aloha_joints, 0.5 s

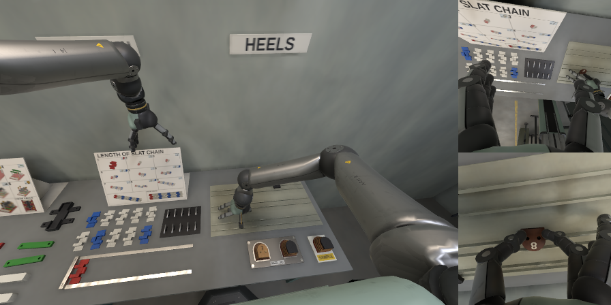R joints 74 25 -114 96 -56 -27 72, 479 -107 827, 17 1 -99, 8 100 3, 24, tips 0 -22 143, 23 95 135, 0 19 145, -23 94 136. L joints 122 21 -128 72 -75 36 -134, 640 222 1197, 0 0 -100, 0 -100 0, 126, tips 0 76 145, 23 -74 147, 0 -74 147, -23 -74 147. Torso joints 862. Base. Camera 138 -11 1593, 71 -10 -69, -14 -99 0
[2.123, 0.362, -2.238, 1.251, -1.310, 0.624, -2.345, 1.00, 0.000, 0.076, 0.145, 0.023, -0.074, 0.147, 0.000, -0.074, 0.147, -0.023, -0.074, 0.147, 1.283, 0.441, -1.982, 1.674, -0.977, -0.468, 1.253, 0.19, 0.000, -0.022, 0.143, 0.023, 0.095, 0.135, 0.000, 0.019, 0.145, -0.023, 0.094, 0.136, 0.862, 0.000, 0.000, 0.000]

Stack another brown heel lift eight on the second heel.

[2.124, 0.363, -2.238, 1.253, -1.311, 0.623, -2.344, 1.00, 0.000, 0.076, 0.145, 0.023, -0.074, 0.147, 0.000, -0.074, 0.147, -0.023, -0.074, 0.147, 1.311, 0.456, -1.958, 1.714, -1.041, -0.426, 1.288, 0.07, 0.000, -0.015, 0.142, 0.023, 0.085, 0.141, 0.000, 0.007, 0.141, -0.023, 0.086, 0.140, 0.862, 0.000, 0.000, 0.000]
